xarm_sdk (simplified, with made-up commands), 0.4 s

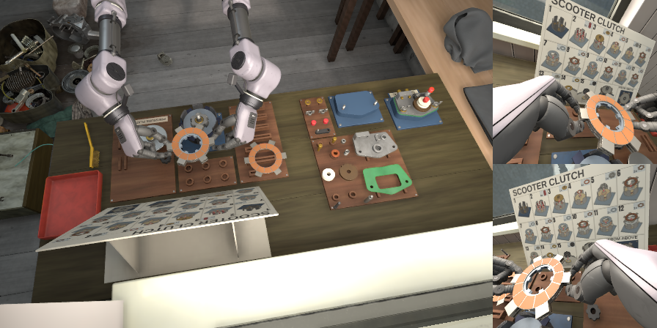R 464 -80 111, 3 72 -70, 98 -16 -12, 6, tips 15 31 124, 22 60 125, 5 45 63, -12 43 55, -28 40 51. L 463 58 108, 3 -79 -62, -98 -14 14, 6, tips 15 -31 124, 22 -60 125, 5 -45 63, -12 -43 55, -28 -40 51. Base. Camera 863 85 814, -41 6 -91, 15 99 0
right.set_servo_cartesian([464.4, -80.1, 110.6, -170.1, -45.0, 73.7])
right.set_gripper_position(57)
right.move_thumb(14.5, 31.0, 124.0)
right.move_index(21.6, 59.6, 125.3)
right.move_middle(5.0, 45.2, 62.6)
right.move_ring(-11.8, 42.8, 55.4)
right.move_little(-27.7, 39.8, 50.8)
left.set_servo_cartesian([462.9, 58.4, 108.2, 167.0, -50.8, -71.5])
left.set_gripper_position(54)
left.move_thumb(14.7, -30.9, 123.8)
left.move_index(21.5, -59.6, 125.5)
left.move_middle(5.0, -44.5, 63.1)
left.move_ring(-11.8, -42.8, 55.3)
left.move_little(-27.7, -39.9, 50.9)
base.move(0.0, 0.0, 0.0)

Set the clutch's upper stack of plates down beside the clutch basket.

right.set_servo_cartesian([500.1, -88.0, 77.2, -173.1, -37.3, 75.8])
right.set_gripper_position(0)
right.move_thumb(18.2, 47.2, 118.9)
right.move_index(20.6, 43.2, 118.7)
right.move_middle(5.0, 44.9, 63.2)
right.move_ring(-11.6, 42.6, 55.6)
right.move_little(-27.5, 39.9, 50.8)
left.set_servo_cartesian([498.8, 49.7, 75.0, 169.6, -46.8, -73.5])
left.set_gripper_position(0)
left.move_thumb(18.5, -48.0, 118.1)
left.move_index(20.6, -42.2, 118.6)
left.move_middle(5.0, -44.1, 63.1)
left.move_ring(-11.6, -42.4, 55.6)
left.move_little(-27.4, -39.6, 51.2)
base.move(0.0, 0.2, 0.0)
